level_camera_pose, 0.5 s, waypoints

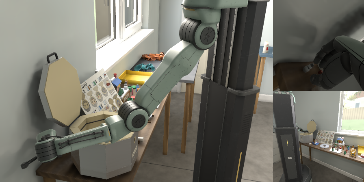R -365 731 1090, 7 85 52, -42 -45 79, 30, tips 19 32 149, 31 81 150, 8 80 150, -13 49 80. Base. Camera 846, 0 38 93, 100 -1 0
R409683522507585552458455579030t500500500i500500500m500500500r500500500 B500500500

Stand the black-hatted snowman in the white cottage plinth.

R405694550510592538483464591030i499500501
